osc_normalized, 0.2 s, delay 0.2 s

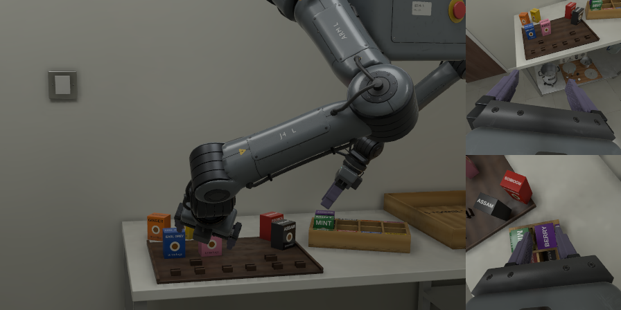R 504 -259 114, 37 40 -84, 73 -68 0, 47. L 146 357 199, 74 -37 -56, -59 -75 -30, 94. Base. Camera -947 981 568, 84 -52 -17, -53 -85 1

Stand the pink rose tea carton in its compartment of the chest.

[-0.223, 0.165, 0.021, -0.015, 0.013, -0.050, -0.17, 0.000, 0.000, 0.000, 0.000, 0.000, 0.000, -1.00, 0.000, 0.000, 0.000]
